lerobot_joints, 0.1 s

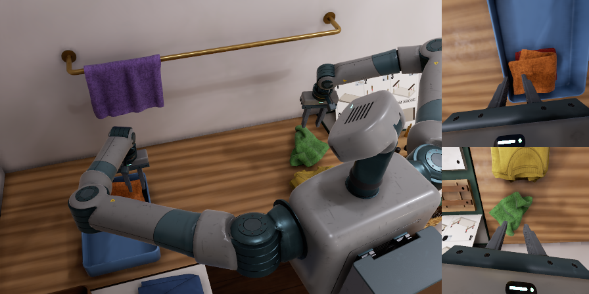R joints 104 49 -124 106 -95 62 -103, 615 -323 983, 14 -2 -99, 34 94 3, 46. L joints 75 48 -90 79 84 -77 21, 669 385 902, -1 -3 -100, 18 98 -3, 36. Torso joints 807. Base. Camera -296 489 2099, 62 -29 -73, -42 -91 0
{"right_j1.pos": 104.4, "right_j2.pos": 49.3, "right_j3.pos": -123.8, "right_j4.pos": 106.3, "right_j5.pos": -95.3, "right_j6.pos": 61.8, "right_j7.pos": -102.6, "right_grip.pos": 36, "left_j1.pos": 75.1, "left_j2.pos": 47.9, "left_j3.pos": -89.9, "left_j4.pos": 78.5, "left_j5.pos": 83.9, "left_j6.pos": -76.8, "left_j7.pos": 20.7, "left_grip.pos": 28, "t1.pos": 807.1, "forward.pos": 0.0, "left.pos": 0.0, "turn_left.pos": 0.0}

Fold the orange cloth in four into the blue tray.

{"right_j1.pos": 104.4, "right_j2.pos": 49.3, "right_j3.pos": -123.8, "right_j4.pos": 106.3, "right_j5.pos": -95.3, "right_j6.pos": 61.8, "right_j7.pos": -102.6, "right_grip.pos": 36, "left_j1.pos": 72.7, "left_j2.pos": 47.4, "left_j3.pos": -89.8, "left_j4.pos": 76.2, "left_j5.pos": 83.1, "left_j6.pos": -74.3, "left_j7.pos": 19.2, "left_grip.pos": 28, "t1.pos": 807.2, "forward.pos": 0.0, "left.pos": 0.0, "turn_left.pos": 0.0}
